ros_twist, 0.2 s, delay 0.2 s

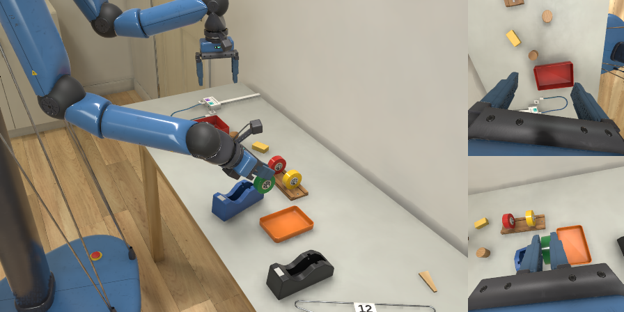R 594 -331 948, 74 24 -63, 30 -95 0, 18. L 552 41 1034, 3 -3 -100, -100 7 -3, 94. Base. Camera 296 -1163 1578, 21 80 -56, 97 -24 2

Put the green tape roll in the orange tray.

right_twist: {linear: {x: 0.028, y: -0.075, z: -0.004}, angular: {x: 0.02, y: -0.04, z: -0.27}}
right_gripper: {position: 0.000}
left_twist: {linear: {x: 0.000, y: 0.000, z: 0.000}, angular: {x: 0.00, y: 0.00, z: 0.00}}
left_gripper: {position: 0.094}
cmd_vel: {linear: {x: 0.000, y: 0.000}, angular: {z: 0.00}}
